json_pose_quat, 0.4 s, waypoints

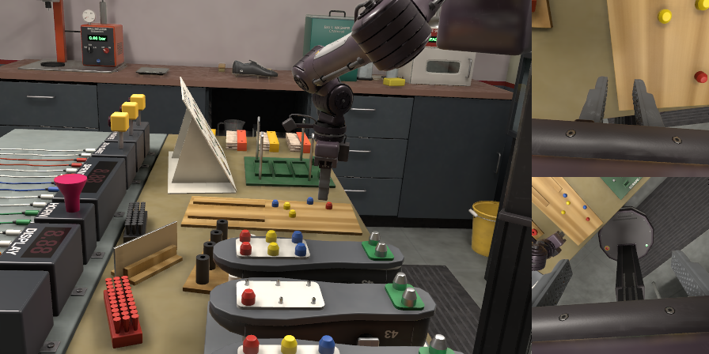R 375 23 589, 0 0 -100, 0 -100 0, 110. L 273 303 97, 0 0 -100, 43 -90 0, 27. Base. Camera -238 1269 487, 54 -78 -32, -81 -58 5
{"right": {"position": [0.375, 0.023, 0.589], "rotation": [0.000, 1.000, 0.000, 0.001], "gripper": 0.110}, "left": {"position": [0.273, 0.303, 0.097], "rotation": [0.001, -0.975, -0.220, -0.002], "gripper": 0.027}, "base": [0.000, 0.000, 0.000]}

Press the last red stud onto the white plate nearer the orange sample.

{"right": {"position": [0.376, 0.023, 0.589], "rotation": [0.001, 1.000, 0.000, 0.000]}, "left": {"position": [0.317, 0.182, 0.051], "rotation": [0.000, -0.975, -0.220, -0.001]}}
